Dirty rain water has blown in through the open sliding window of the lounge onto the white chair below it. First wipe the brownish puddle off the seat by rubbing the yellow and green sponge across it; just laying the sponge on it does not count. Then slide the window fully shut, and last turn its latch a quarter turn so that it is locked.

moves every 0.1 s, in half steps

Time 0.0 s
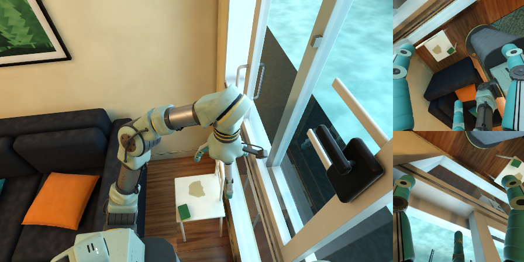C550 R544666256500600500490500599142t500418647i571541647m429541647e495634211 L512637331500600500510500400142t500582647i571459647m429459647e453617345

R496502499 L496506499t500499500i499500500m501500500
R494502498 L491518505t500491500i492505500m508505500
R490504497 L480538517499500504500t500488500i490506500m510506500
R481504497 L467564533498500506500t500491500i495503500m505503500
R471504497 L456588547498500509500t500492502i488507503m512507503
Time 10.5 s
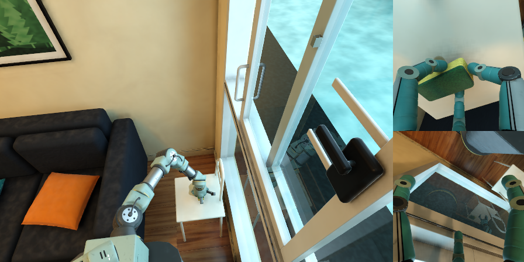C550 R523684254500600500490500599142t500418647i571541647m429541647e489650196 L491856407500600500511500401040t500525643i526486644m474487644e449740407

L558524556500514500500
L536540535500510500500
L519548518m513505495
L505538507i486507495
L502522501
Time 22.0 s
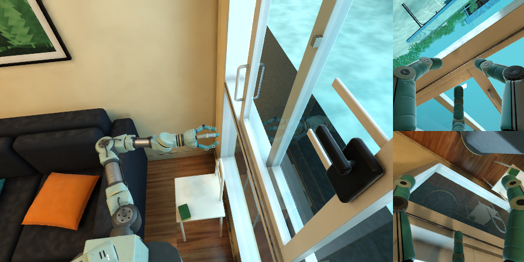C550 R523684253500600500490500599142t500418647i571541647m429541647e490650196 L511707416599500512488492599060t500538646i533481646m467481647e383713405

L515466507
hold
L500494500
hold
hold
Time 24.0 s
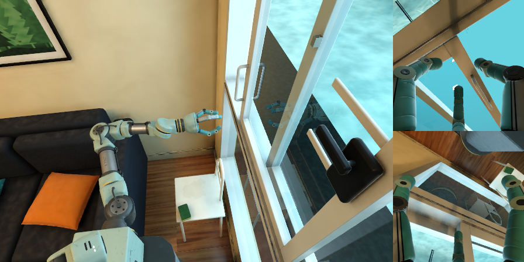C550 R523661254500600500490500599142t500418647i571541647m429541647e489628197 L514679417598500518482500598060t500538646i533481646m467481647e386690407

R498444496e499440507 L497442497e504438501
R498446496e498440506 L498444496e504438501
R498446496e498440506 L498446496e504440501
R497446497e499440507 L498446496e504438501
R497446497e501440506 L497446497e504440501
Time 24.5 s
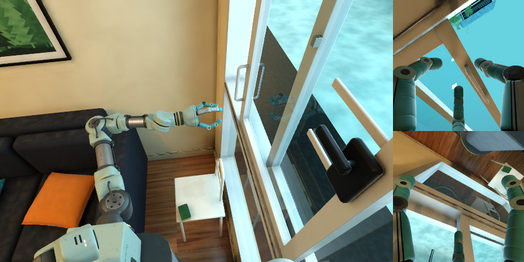C550 R523649253500600500490500599142t500418647i571541647m429541647e489617197 L514668417598500518482500598060t500538646i533481646m467481647e386678407

R497444497e501438506 L497442497e504438501
R497444497e501438506 L497442497e504436501
R497442497e499438507 L497440497e504436501
R497444497e499438507 L498442496e504436501
R497444497e499438507 L498442496e504438501
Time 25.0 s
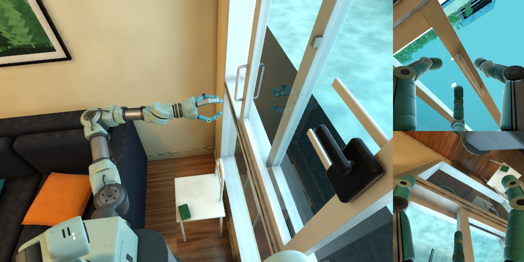C550 R523638254500600500490500599142t500418647i571541647m429541647e489605197 L514657417598500518482500598060t500538646i533481646m467481647e385667406

R497444497e498438506 L498442496e504436501
R497444497e498438506 L497442497e504436501
R497442497e498438506 L497442497e504436501
R497444497e501438506 L497444497e504438501
R495444496e502438504 L497444497e504438501
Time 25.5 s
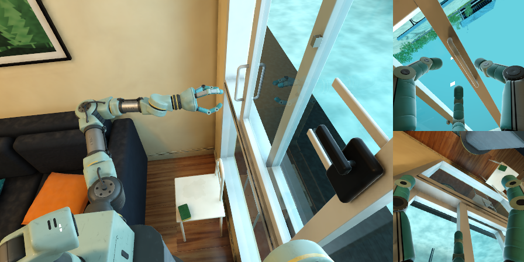C550 R523626254500600500490500599142t500418647i571541647m429541647e489594197 L514645417598500518482500598060t500538646i533481646m467481647e385655406

R495450496e503440503 L497448497e506442502
R498458496e506446499 L498456496e506448502
R498468496e504458501 L498466496e506458502
R497480497e502472504 L498478496e506472502
Le502484501
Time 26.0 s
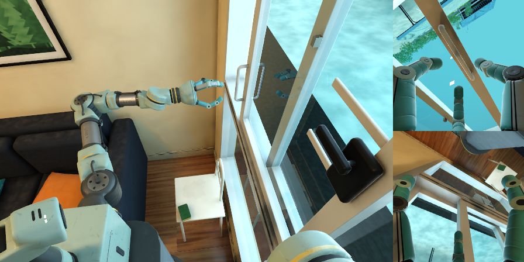C550 R523619253500600500490500599142t500418647i571541647m429541647e490584196 L514637417598500518482500598060t500538646i533481646m467481647e385646407

hold
hold
hold
hold
L526498503
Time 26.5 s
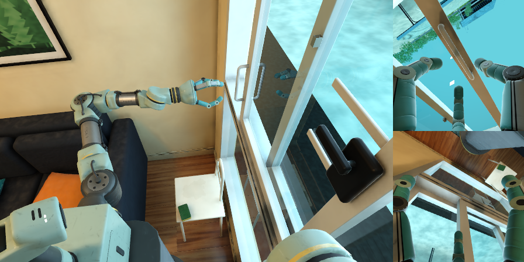C550 R523619254500600500490500599142t500418647i571541647m429541647e490584196 L514637417598500517483500598060t500538646i533481646m467481647e385646407

L555498509498498499500
L578498513
R500502497 L584500515
L578500516
L567500514
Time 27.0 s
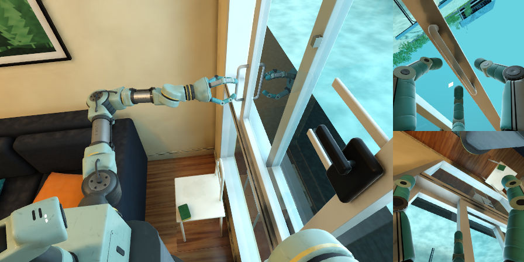C550 R524619254500600500490500599142t500418647i571541647m429541647e490584196 L527637420598500518482501598060t500538646i533481646m467481647e399647411

L546500520
L526498525
L510500532
L500498537501498498500
L494502547501494498500
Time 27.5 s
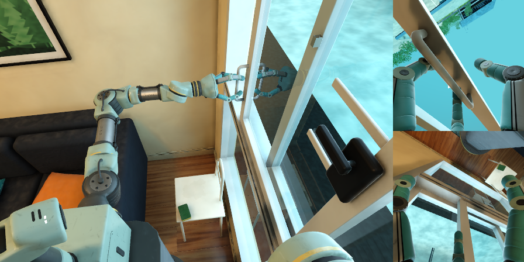C550 R523618253500600500490500599142t500418647i571541647m429541647e489584196 L534636425598500518482501598063t500538646i534477646m467476647e405647412

L491502560500490500500i499503500
L487504581500484500500i498506500m501506499
L485504605500478500500i498510500m500511500
L482506631500472500500i497513500m499514500
L481506648500468500500i496515500m499516500
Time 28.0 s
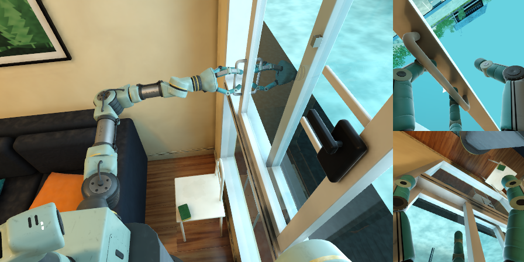C550 R523619252500600500490500599142t500418647i571541647m429541647e489584196 L532636438596500527473500596068t500538646i535471647m468471646e406647412

L480508655500466500500i495517500m499517500
R498502506 L483506655500464500500i495518499m499518499
R497502503 L484506653500464500500i494515499m500517499
L484506651500466500500i495515498m501515499
L479504650500466500500m501514499
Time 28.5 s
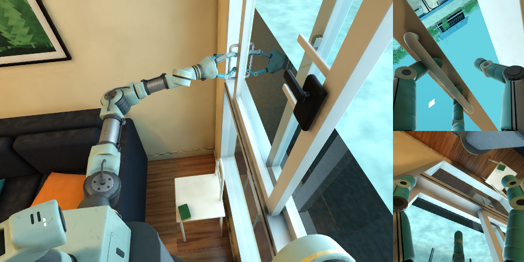C550 R524619253500600500490500599142t500418647i571541647m429541647e490584196 L531636465589500546454500589060t500538646i532481646m466481646e412648413

L476506650500466500500
L473506647500470500500
L473508642500474500500i498509499
L476508626499478502500
L477508609499482502500i499507499m501509499
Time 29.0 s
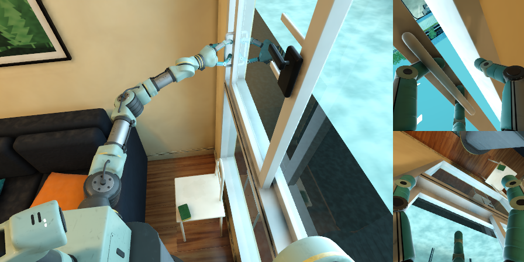C550 R524619252500600500490500599142t500418647i571541647m429541647e489584196 L529636487581499559441500581057t500538646i531484646m466484646e424652414

Re499496507 L479506587e562498494
L481506570500492500500i500505500m502507500
L481504557500494500500i501504500m503506500
L482504550i502504500
L481504547i502503500m503505500
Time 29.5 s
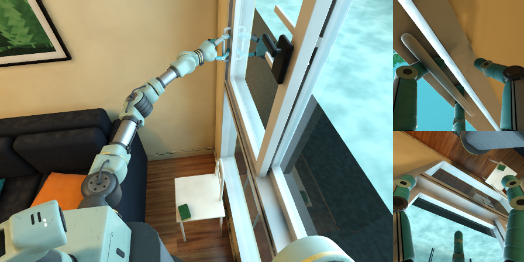C550 R523619252500600500490500599142t500418647i571541647m429541647e489583196 L527636500578500563437500578058t500538646i531483646m466483646e433652413

L484504544m503505500
L485506537i502503500
hold
Li501505501m501506500
hold
